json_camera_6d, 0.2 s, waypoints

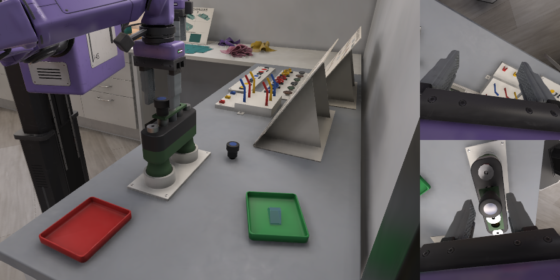R -104 -85 647, -2 89 46, -91 -20 36, 52. L -102 -331 980, -2 89 46, 10 -45 89, 94. Base. Camera 1269, 2 -89 -46
{"right": {"position": [-0.104, -0.085, 0.647], "rotation": [-0.408, 0.412, -0.815, -0.913, -0.200, 0.356], "gripper": 0.052}, "left": {"position": [-0.102, -0.331, 0.980], "rotation": [-0.995, -0.059, 0.082, 0.100, -0.453, 0.886], "gripper": 0.094}, "base": [0.000, 0.000, 0.000]}

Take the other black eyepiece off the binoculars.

{"right": {"position": [-0.104, -0.086, 0.647], "rotation": [-0.408, 0.407, -0.817, -0.913, -0.202, 0.355], "gripper": 0.030}, "left": {"position": [-0.102, -0.330, 0.980], "rotation": [-0.995, -0.059, 0.082, 0.100, -0.453, 0.886], "gripper": 0.094}, "base": [0.001, 0.000, 0.001]}
